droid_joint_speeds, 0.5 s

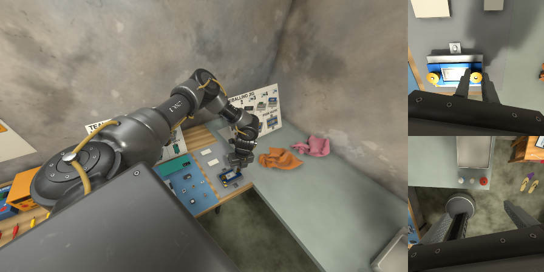R joints -24 144 26 110 -60 41 146, 460 -386 447, 0 0 -100, 0 -100 0, 110. L joints 89 26 -128 85 -51 2 -150, 543 262 44, 0 0 -100, 86 -51 0, 22. Torso joints 820. Base. Head 46 44. Camera 107 59 718, 50 52 -70, 72 -70 0

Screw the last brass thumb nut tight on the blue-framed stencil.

[0.00, 0.00, 0.00, 0.00, 0.00, 0.00, 0.00, 0.00, -0.17, 0.10, 0.37, -0.04, -0.27, -0.15, 1.59, 0.66, 0.000, 0.000, 0.000, 0.000, 0.00, 0.00]
